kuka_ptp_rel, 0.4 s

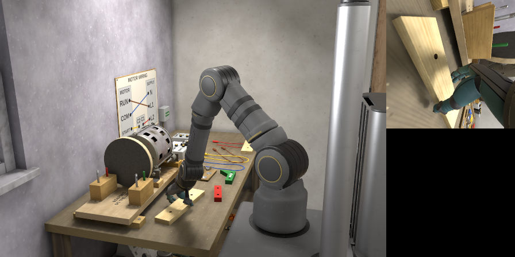R joints 25 40 -4 122 -152 27 121, 419 -265 22, -15 -53 -84, 98 -18 -6, 64, tips 13 1 105, 18 77 106, 3 77 105. Torso joints 576. Base. Camera 0 862 612, 30 -92 -26, -95 -31 -2

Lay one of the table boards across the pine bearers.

PTP_REL {A1 -0.67, A2 0.10, A3 -0.60, A4 0.01, A5 -0.30, A6 -0.05, A7 0.70}
GRIP(61.3)
SET_thumb({thumb_x 0.1, thumb_y 3.5, thumb_z 0.2})
SET_index({index_x -0.1, index_y -2.4, index_z 1.1})
SET_middle({middle_x 0.0, middle_y -3.7, middle_z 0.0})
